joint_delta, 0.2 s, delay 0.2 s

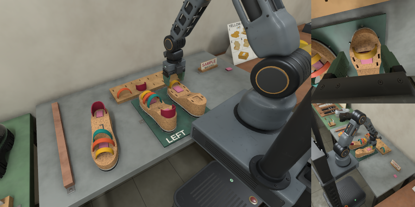R joints -4 33 116 0 32 10, 465 28 91, -1 0 -100, -10 -99 0, 74. Torso joints 588. Base. Camera -72 498 555, 63 -41 -66, -58 -81 -5

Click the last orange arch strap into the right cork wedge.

R410544365501592590516 B500500500
